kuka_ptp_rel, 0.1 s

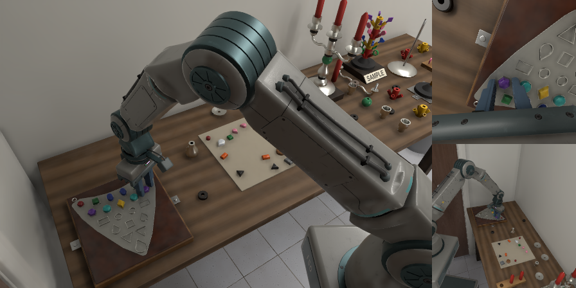R joints 25 52 -12 91 16 39 -13, 533 -309 42, 0 1 -100, 53 85 1, 26. Torso joints 518. Base. Camera 381 229 746, -4 -70 -71, -100 3 2

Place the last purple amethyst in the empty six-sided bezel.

PTP_REL {A1 0.01, A2 0.06, A3 0.00, A4 -0.08, A5 0.00, A6 0.04, A7 0.00}
GRIP(30.8)
